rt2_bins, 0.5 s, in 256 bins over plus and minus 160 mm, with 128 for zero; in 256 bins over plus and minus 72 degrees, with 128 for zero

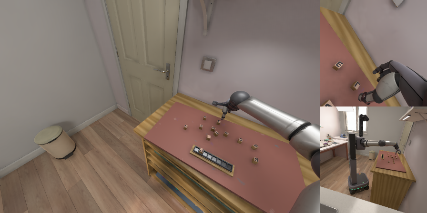R 605 -367 953, 0 0 -100, 89 -45 0, 39, tips 12 4 105, 12 75 105, 5 36 62, -9 34 55. Base. Head 0 40. Camera 136 -2 1408, 76 0 -64, 0 -100 0

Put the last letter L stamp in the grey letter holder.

0 127 128 113 128 128 128 130 128 128 128 128 128 128 128 128 128 128 128 128 128 128 128 128 128
